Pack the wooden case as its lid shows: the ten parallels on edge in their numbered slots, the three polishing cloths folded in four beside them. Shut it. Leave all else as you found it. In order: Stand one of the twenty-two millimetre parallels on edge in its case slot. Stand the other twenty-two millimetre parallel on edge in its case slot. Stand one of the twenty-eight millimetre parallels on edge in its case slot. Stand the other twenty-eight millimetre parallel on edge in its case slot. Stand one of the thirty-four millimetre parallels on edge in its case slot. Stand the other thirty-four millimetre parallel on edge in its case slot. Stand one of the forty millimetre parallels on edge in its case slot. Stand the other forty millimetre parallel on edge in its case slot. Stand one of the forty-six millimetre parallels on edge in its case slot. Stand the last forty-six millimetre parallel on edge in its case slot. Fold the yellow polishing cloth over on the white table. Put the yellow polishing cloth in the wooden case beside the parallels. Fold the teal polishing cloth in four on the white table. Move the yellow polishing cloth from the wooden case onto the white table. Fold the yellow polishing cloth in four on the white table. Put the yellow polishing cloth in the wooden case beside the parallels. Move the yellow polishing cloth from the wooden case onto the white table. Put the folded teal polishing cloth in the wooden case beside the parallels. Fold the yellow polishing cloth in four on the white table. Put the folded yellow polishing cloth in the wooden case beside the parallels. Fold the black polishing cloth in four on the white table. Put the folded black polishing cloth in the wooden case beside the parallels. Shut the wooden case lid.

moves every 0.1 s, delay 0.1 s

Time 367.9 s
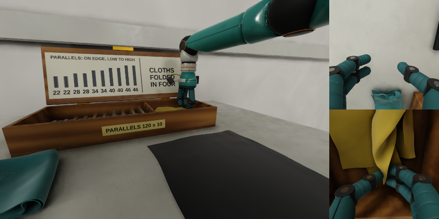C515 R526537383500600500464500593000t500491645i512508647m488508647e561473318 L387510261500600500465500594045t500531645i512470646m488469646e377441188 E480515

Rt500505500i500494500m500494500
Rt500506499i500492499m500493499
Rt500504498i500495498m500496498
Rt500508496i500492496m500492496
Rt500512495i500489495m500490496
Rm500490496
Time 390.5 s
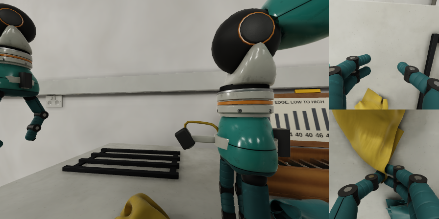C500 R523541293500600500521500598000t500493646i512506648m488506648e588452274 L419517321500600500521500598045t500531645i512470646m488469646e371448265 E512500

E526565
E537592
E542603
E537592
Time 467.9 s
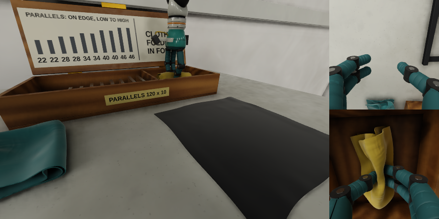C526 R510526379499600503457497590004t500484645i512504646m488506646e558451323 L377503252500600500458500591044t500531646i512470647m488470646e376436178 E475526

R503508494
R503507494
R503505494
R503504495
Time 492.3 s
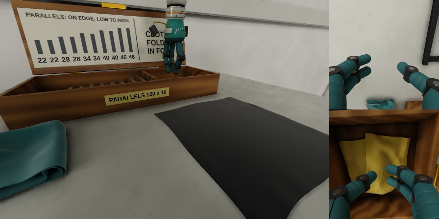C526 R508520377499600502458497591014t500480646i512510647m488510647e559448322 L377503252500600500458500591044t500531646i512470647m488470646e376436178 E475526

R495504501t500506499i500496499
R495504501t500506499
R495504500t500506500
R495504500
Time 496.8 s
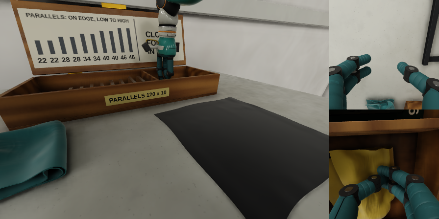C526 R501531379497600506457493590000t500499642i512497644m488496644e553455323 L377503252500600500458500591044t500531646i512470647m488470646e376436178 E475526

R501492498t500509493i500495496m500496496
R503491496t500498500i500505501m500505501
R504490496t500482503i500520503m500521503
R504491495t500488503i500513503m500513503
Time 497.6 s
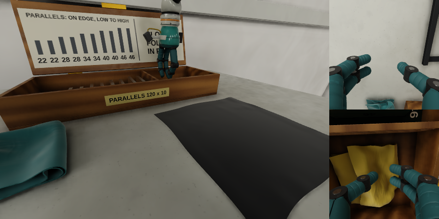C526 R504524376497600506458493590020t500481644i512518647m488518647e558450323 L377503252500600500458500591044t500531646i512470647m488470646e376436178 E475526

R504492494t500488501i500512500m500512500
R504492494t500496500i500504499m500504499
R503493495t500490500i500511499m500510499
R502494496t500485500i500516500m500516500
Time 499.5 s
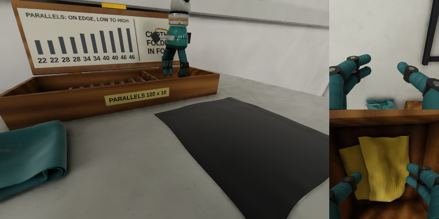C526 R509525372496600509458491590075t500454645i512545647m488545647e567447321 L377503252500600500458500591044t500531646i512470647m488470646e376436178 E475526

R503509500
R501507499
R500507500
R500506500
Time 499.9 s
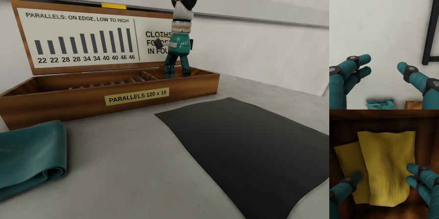C526 R511529372495599509458490590075t500454645i512545647m488545647e568448322 L377503252500600500458500591044t500531646i512470647m488470646e376436178 E475526

R500505500
R499504500
R499503501
R499502502
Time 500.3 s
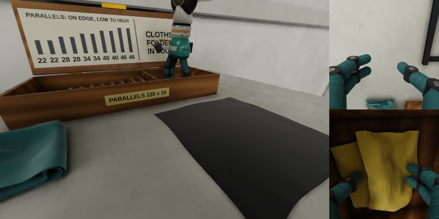C526 R511531372495599509458490590075t500454645i512545647m488545647e568450322 L377503252500600500458500591044t500531646i512470647m488470646e376436178 E475526

R498502504
R497501506
R496501507
R497501508501500500500
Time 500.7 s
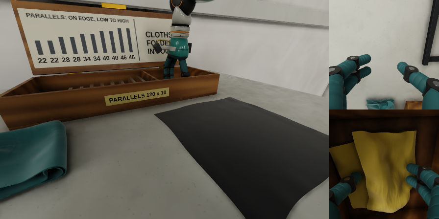C526 R510532374496600508458490590076t500452645i512545647m488545647e566451322 L377503252500600500458500591044t500531646i512470647m488470646e376436178 E475526

R497501507t500502501e492500501
R497502507
R497502507
R497502506t500503500
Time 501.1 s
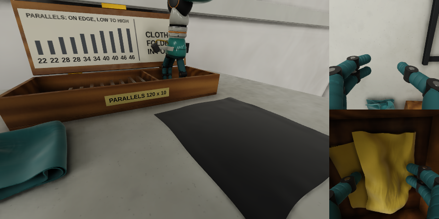C526 R509532377496600509458490590076t500452646i512545647m488545647e563451323 L377503252500600500458500591044t500531646i512470647m488470646e376436178 E475526

R497502506
hold
R500502503t500503500
R500502502
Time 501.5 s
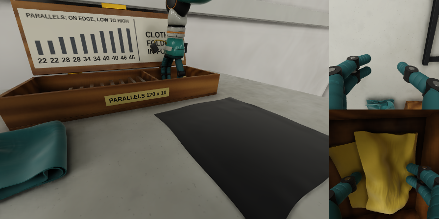C526 R508532378496600509458490590075t500453646i512545647m488545647e561452323 L377503252500600500458500591044t500531646i512470647m488470646e376436178 E475526

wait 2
R500501501
R500500501
R500498501
R500495500
R500493499
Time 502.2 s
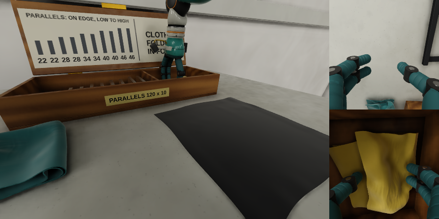C526 R508531379496600509458490590073t500455646i512545647m488545647e561452323 L377503252500600500458500591044t500531646i512470647m488470646e376436178 E475526

R499492497500500500500t500499500
R498494494499500499500t500498500
R498496491498500499500
R498499488498500499500
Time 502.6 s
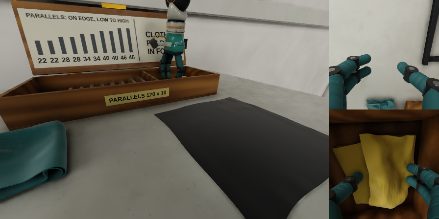C526 R507528377496600509458490590073t500455646i512545647m488545647e561450323 L377503252500600500458500591044t500531646i512470647m488470646e376436178 E475526

R497500487498500499500
R497501489498500499500
R498502492498500499500
R499504496
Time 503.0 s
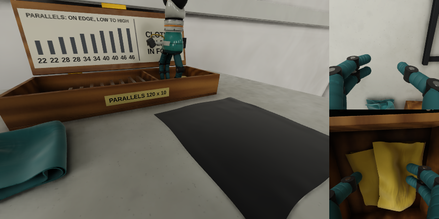C526 R506528372498600506458494590075t500454646i512545647m488545647e562449322 L377503252500600500458500591044t500531646i512470647m488470646e376436178 E475526

R499506498
R500507499
R500507499
R500506500
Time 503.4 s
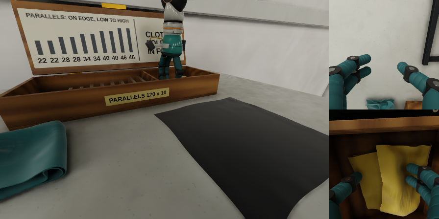C526 R506530371498600505458495591075t500454646i512545647m488545647e562450323 L377503252500600500458500591044t500531646i512470647m488470646e376436178 E475526

R500505500
R500503500
hold
R500501500
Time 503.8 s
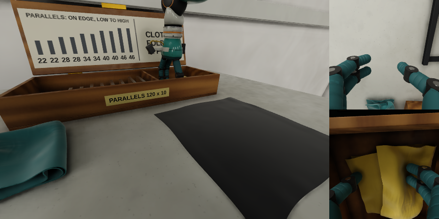C526 R506532371498600505458495591074t500454646i512545647m488545647e562451323 L377503252500600500458500591044t500531646i512470647m488470646e376436178 E475526

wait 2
Rt500504500i500496500m500496500
R500501500501500501500t500512500i500488500m500488500
Rm500488500
Rt500512500i500488500m500488500
R500501500t500501500i500499500m500499500e500496499
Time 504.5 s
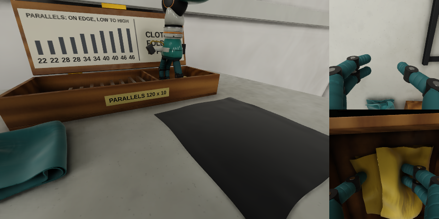C526 R506532371497600505458494590055t500463646i512535647m488536647e562451323 L377503252500600500458500591044t500531646i512470647m488470646e376436178 E475526

R501501499501500500500t500506499i500496499m500496499
Rt500510498i500493498m500492498
Rt500511498i500491498
R500500499t500509498i500492499m500492499
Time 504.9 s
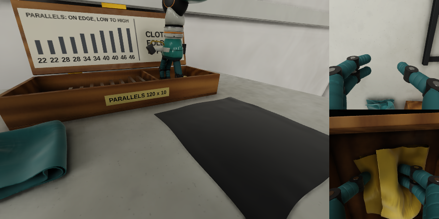C526 R506532371497600506458493590041t500471644i512529646m488530646e562450323 L377503252500600500458500591044t500531646i512470647m488470646e376436178 E475526

R500500499501500501500t500507499i500493500m500493500
R500500499m500494500
R501500499t500502500m500496500
Rt500500501
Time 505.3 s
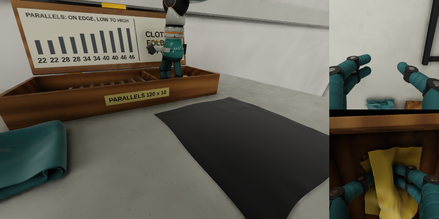C526 R506532370497600507458492590026t500479643i512522645m488522645e563450322 L377503252500600500458500591044t500531646i512470647m488470646e376436178 E475526

Rm500499501
R500497499t500499502i500500501m500500501
R500493499t500498501i500501501
R500489500501500500500t500497501i500503501m500502501
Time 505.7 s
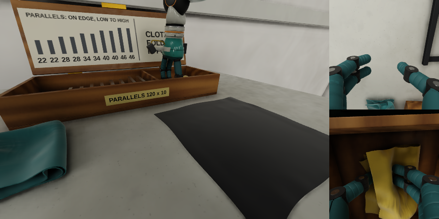C526 R506532370497600507458492590026t500478645i512521646m488522646e564449322 L377503252500600500458500591044t500531646i512470647m488470646e376436178 E475526

R500486501500500500500t500496500i500504500m500503500
R499482502498500499500t500490500i500510500m500510500
R499479503497500499500t500495500i500504500m500504500
R498479503497500498500t500491500i500509500m500509500
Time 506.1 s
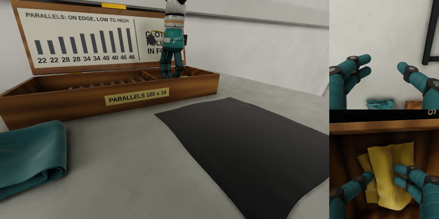C526 R506525370497600506458494590039t500472645i512527646m488527646e564447322 L377503252500600500458500591044t500531646i512470647m488470646e376436178 E475526

R498483503497500498500
R499490502
hold
R500500500
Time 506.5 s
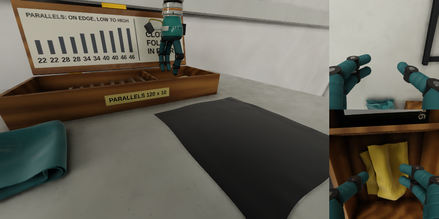C526 R506519371499600502458497591051t500465645i512534646m488533646e561445322 L377503252500600500458500591044t500531646i512470647m488470646e376436178 E475526

hold
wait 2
R502501500t500502500i500498500m500498500
R504503500t500506500i500495500m500495500
R507504500t500503500i500497500m500497500
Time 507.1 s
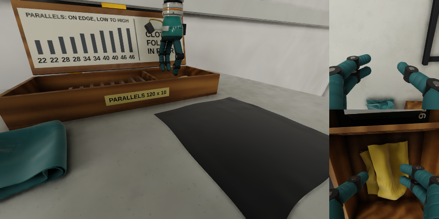C526 R506519371499600502458497591051t500466645i512533646m488533646e561445322 L377503252500600500458500591044t500531646i512470647m488470646e376436178 E475526

R509505501501500501500t500505500i500496500m500496500
R510506501t500515497i500488498m500488498
R511507501501500500500t500502500i500499500m500499500e509498498
R511507501501500500500t500509498i500492499m500492499
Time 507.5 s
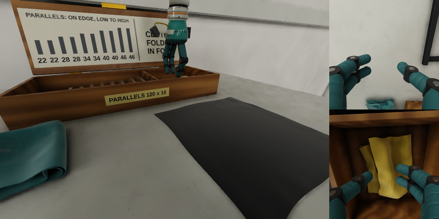C526 R510521371498600503458496591033t500476644i512526646m488525646e565446322 L377503252500600500458500591044t500531646i512470647m488470646e376436178 E475526

R509506501501500501500t500498502i500499501m500499501
R509509500t500505500i500496500m500496500
R507509500501500500500t500514496i500489497m500489497
R504511500t500503500i500498500m500497500
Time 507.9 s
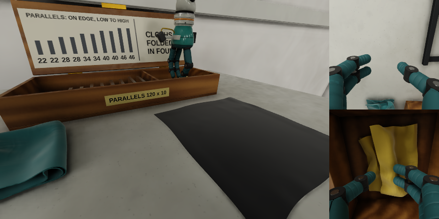C526 R514525372498600505458495591027t500478645i512523646m488522646e569446321 L377503252500600500458500591044t500531646i512470647m488470646e376436178 E475526

R501512500t500495502i500502501m500502501
R500512500t500490503
R499510500
R500509500
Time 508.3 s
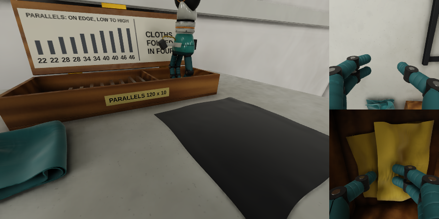C526 R515530372498600505458494590027t500477645i512522646m488522646e569448321 L377503252500600500458500591044t500531646i512470647m488470646e376436178 E475526

R500507500
R500506500m500501500
R500504500
R501504500i500502501
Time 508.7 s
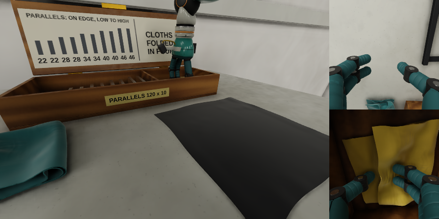C526 R515532372498600506458494590029t500476645i512522646m488522646e569450322 L377503252500600500458500591044t500531646i512470647m488470646e376436178 E475526

Rm500501501
hold
Ri500503501
Rm500501501
R501503500500500500500
R501502500502500501500
R501502500503500502500t500496500i500508501m500506501
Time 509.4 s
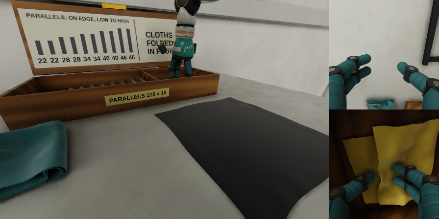C526 R515532372497600507458493590030t500476645i512522646m488523646e569450322 L377503252500600500458500591044t500531646i512470647m488470646e376436178 E475526

R500502501t500486500i500518501m500516501
R499502502t500474499i500529499m500528499
R499502503499500499500t500472498i500525498m500529498
R499502503498500499500t500476498i500510499m500524497
